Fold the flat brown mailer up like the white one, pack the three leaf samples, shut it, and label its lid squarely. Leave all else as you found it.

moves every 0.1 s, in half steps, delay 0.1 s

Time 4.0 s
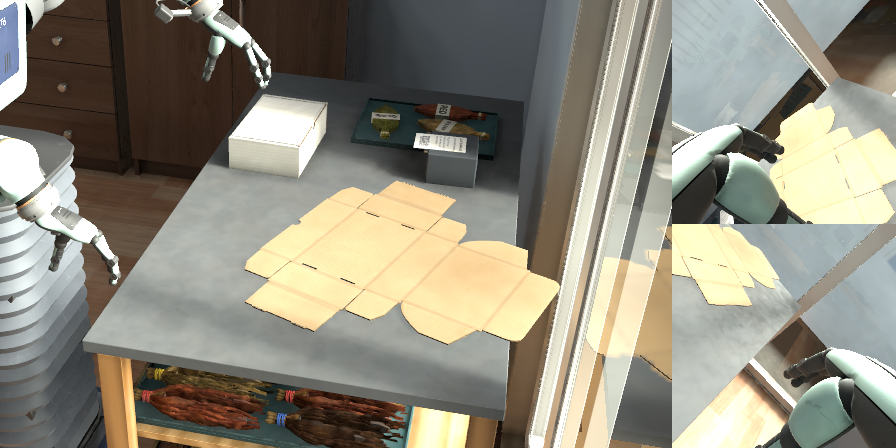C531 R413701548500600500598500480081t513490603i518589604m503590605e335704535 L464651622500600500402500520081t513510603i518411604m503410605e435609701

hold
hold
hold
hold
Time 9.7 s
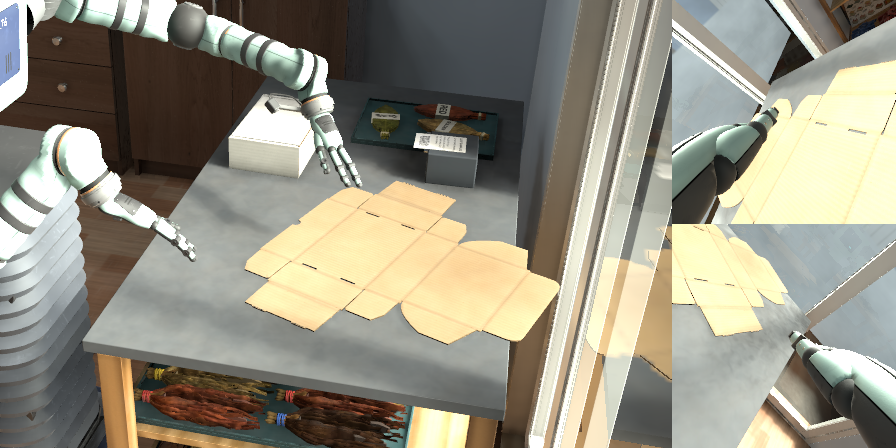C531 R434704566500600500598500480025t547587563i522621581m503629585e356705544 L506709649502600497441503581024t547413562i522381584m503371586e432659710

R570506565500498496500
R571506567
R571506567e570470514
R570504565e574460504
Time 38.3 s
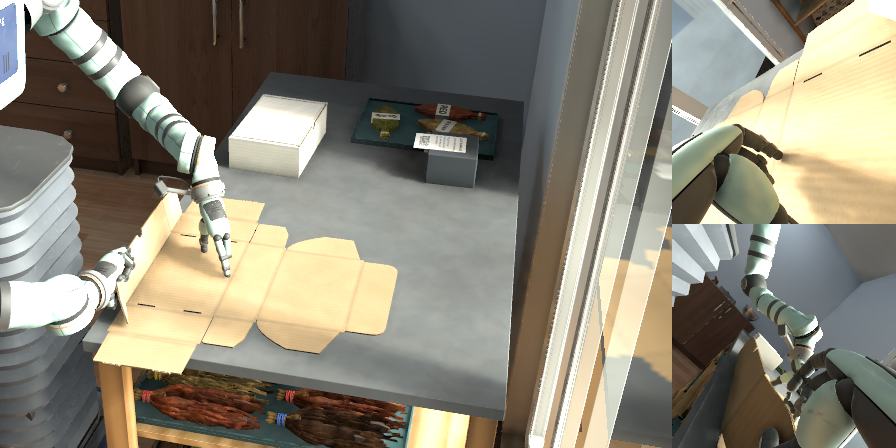C531 R422727578521580557527439575028t514512590i513567591m505537562e345685511 L455740617500600499445501584057t513509602i513415604m505464563e406695701

R538492543
R527494548t500501500
R513496551
R503498552 Lt503498501i501511503
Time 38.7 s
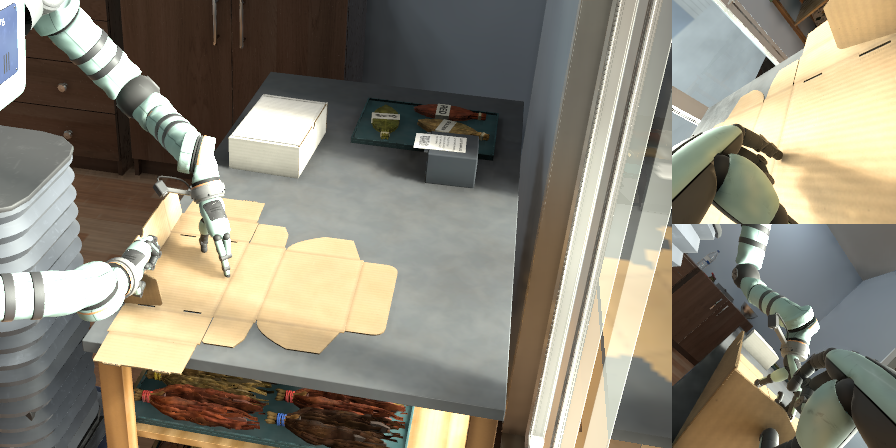C531 R431726586521580557527440575028t514512590i513567591m505537562e354687515 L455740617500600499445501584057t513509602i513415604m505464563e406695701

R491500550t499500500
R484502547e505504507
R474502540t499500500 Li501511502
R471504530
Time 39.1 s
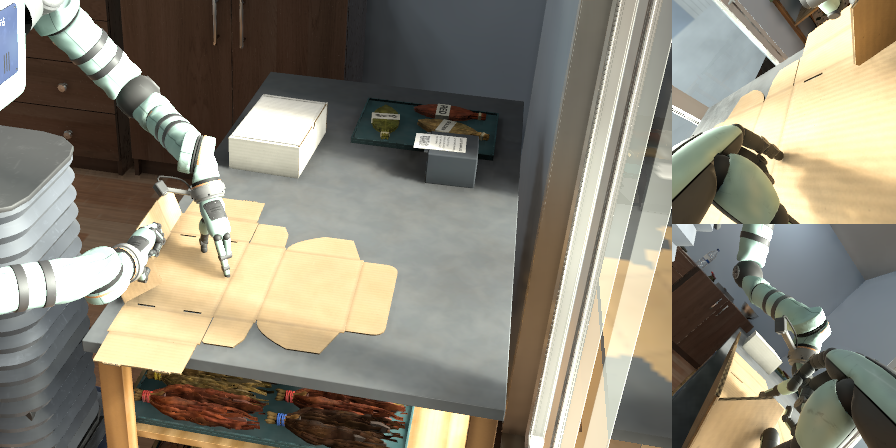C531 R430726597521580557527440575027t513512590i513567591m505537562e357689518 L455740617500600499445501584057t514509602i513415605m505464563e406695701

R471504524
R470504518
R468504512
R474500506
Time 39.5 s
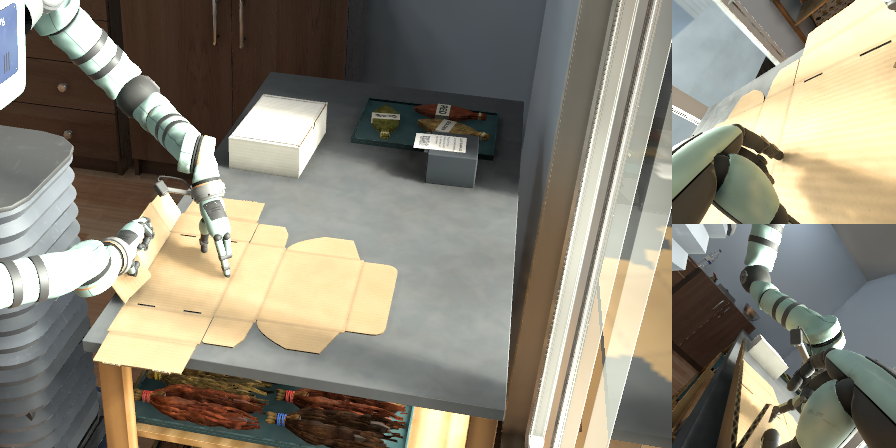C531 R424727602521580557527440575027t512512590i513567591m505537562e354690518 L455740617500600499445501584057t514509602i513415605m505464563e406695701

R513476489496502501500 Li500511502
R552452469491506504500 Lt503498500
R569452452489506504500
R567466440488506507500
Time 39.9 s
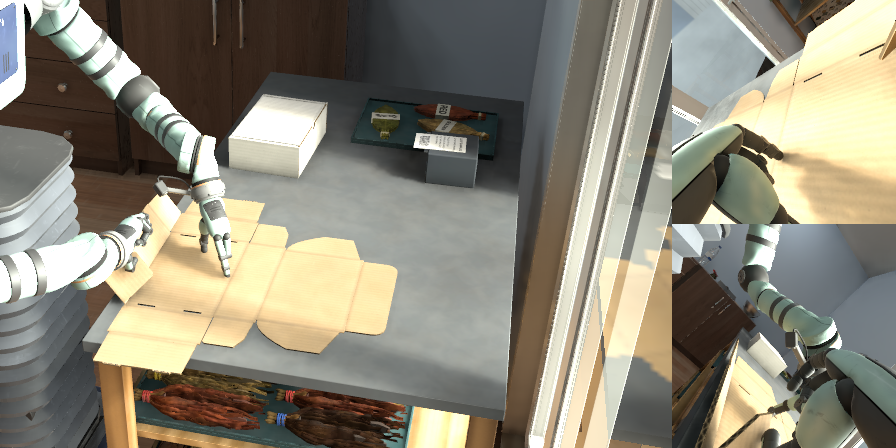C531 R426723599521582553529442576027t512512590i513567591m505537562e357685514 L455740617500600499445501584057t514509602i513415605m505464563e406695701

R562480427486506508500e536452476
R558492418483506506500e529456480
R559504420483506506500e529468491
R563514424483508506500
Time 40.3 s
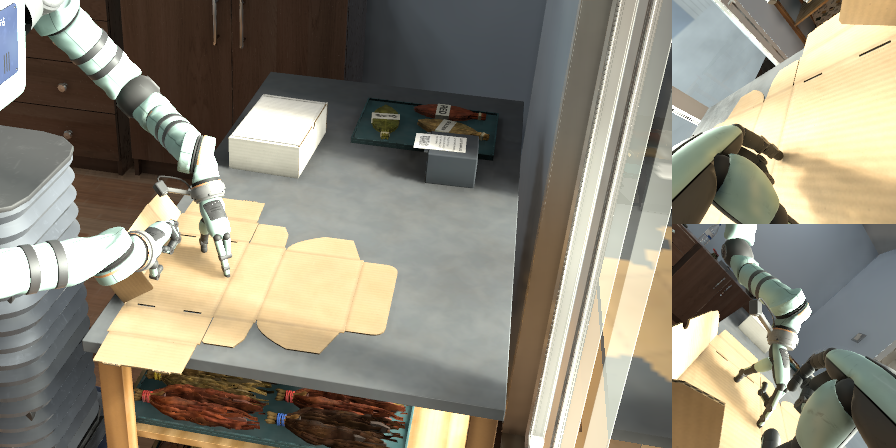C531 R440719583519588544535452581027t513512590i513567591m505537562e365675509 L455740617500600499446501584057t514509602i513415605m505464563e406695701

R569526433483508506500
R573534440483506506500
R577540445481506507500
R573538451483506506500
